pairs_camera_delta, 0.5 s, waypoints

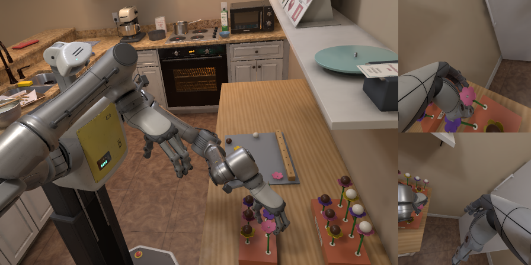R -78 65 721, 11 84 53, 80 24 -55, 104, tips 9 -10 133, 25 112 135, 7 113 135, -11 113 131. L 224 299 961, 11 84 53, -77 -27 58, 45, tips 13 -18 134, 26 -80 136, 6 -80 135, -11 -45 64. Base. Camera 1776, -11 -84 -53

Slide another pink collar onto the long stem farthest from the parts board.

R: position x=+0 y=+0 z=+0 thumb thumb_x=+0 thumb_y=+0 thumb_z=+0 index index_x=+0 index_y=+0 index_z=+0 | L: position x=+7 y=+11 z=-1 rotation rx=+0.0 ry=+0.0 rz=-0.1 grip=-15 thumb thumb_x=-1 thumb_y=-6 thumb_z=-1 index index_x=-1 index_y=+3 index_z=+0 middle middle_x=+0 middle_y=+2 middle_z=-1 ring ring_x=+0 ring_y=+0 ring_z=+0 | base forward=+0 left=+0 turn_left=+0.0
